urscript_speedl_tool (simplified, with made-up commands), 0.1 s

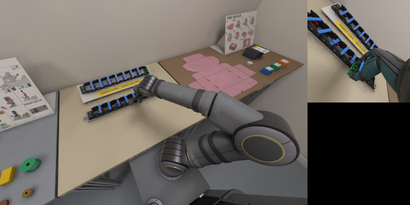R -82 445 384, -4 100 6, -47 -7 88, 21, tips 13 16 105, 13 61 105, 5 37 53. Base. Head -27 52. Camera 1375, 0 78 62, 100 0 0

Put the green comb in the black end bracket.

speedl(in_tool([-0.240, 0.092, 0.008, -0.04, 0.00, 0.00]), a=5)
rq_move(236)
set_thumb([0.000, 0.000, 0.000])
set_index([0.000, 0.000, 0.000])
set_middle([0.000, 0.000, 0.000])
set_base([0.000, 0.000, 0.00])
set_head([0.00, 0.00])
